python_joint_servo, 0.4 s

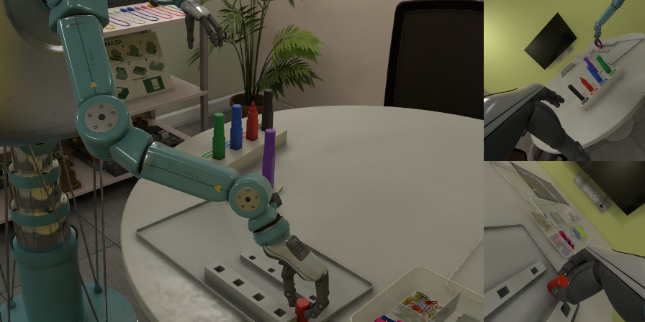R joints -21 45 43 60 34 -43 28, 178 -787 40, 0 0 -100, 32 -95 0, 21, tips 15 29 125, 21 65 126, 4 63 126. L joints 68 23 -52 56 101 -69 -65, 592 103 234, 4 -26 -97, -17 95 -26, 96, tips 15 12 123, 21 -106 124, 4 -106 125. Torso joints 354. Base. Camera -444 -1375 747, 56 69 -45, 78 -62 2
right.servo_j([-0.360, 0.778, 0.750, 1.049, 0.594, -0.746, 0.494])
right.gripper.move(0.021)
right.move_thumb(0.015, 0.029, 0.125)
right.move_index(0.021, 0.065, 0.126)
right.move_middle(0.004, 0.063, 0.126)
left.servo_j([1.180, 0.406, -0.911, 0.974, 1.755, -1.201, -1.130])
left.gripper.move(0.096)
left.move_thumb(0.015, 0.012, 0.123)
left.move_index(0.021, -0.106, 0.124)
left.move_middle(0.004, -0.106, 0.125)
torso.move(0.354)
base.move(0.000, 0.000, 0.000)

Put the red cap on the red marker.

right.servo_j([-0.366, 0.779, 0.756, 1.059, 0.595, -0.753, 0.496])
right.gripper.move(0.004)
right.move_thumb(0.015, 0.040, 0.122)
right.move_index(0.021, 0.059, 0.124)
right.move_middle(0.004, 0.062, 0.124)
